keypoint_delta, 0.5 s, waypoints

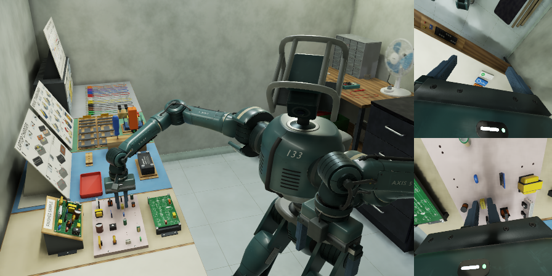R -326 850 1188, 0 100 0, -96 0 -29, 19. L 238 549 575, 0 100 0, 56 0 -83, 110. Base. Camera 865, 0 43 90, 100 0 0

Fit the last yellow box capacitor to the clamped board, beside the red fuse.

R500500500482500494518500506 L500500500 B500500500
